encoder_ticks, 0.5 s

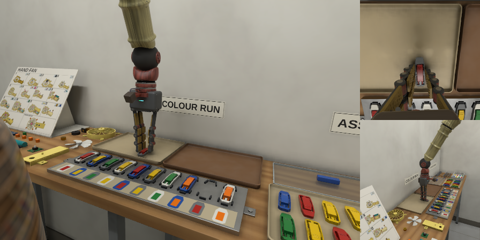R joints -9 36 32 82 0 30 7, 625 90 32, -1 0 -100, 4 -100 0, 22. Torso joints 292. Base. Camera 85 -257 267, 90 38 -22, 40 -92 4
1950,2457,2408,2985,2044,2390,2124,22,292,0,0,2048

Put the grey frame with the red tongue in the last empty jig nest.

2010,2389,2421,3049,2050,2391,2064,13,292,0,0,2048
